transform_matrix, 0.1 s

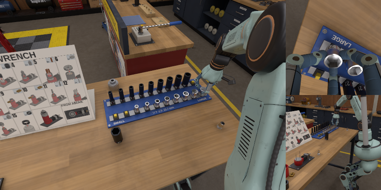R 418 -269 45, 3 4 -100, 3 100 4, 26, tips 0 -22 145, 19 10 144, -17 10 145. Base. Camera 52 185 565, 62 -21 -75, -32 -95 0
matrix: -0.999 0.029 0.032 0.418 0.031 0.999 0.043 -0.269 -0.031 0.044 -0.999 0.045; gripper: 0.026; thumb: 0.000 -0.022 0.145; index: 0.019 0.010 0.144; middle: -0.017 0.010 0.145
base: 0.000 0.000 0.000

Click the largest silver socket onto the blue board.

matrix: -0.999 0.029 0.034 0.419 0.030 0.999 0.043 -0.269 -0.033 0.044 -0.998 0.047; gripper: 0.011; thumb: 0.000 -0.003 0.136; index: -0.005 -0.003 0.130; middle: 0.006 -0.003 0.130
